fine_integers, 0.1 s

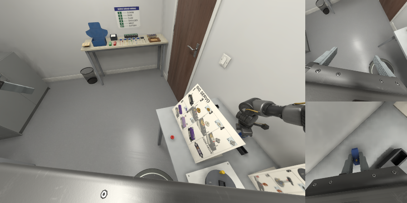R 465 -603 37, -9 -46 -88, -98 20 0, 19. L 334 470 522, 53 7 -84, -22 -95 -22, 110. Base. Head 5 50. Camera 127 7 729, 64 6 -77, 9 -100 0
46519,-60287,3704,17302,-21132,4331,1883,33402,47001,52206,-28499,4070,-8105,11000,0,0,0,888,8728

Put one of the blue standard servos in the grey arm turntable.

46563,-60187,5790,17360,-21129,4378,38,33408,47003,52205,-28497,4076,-8107,11000,-9,-1,1,894,8727
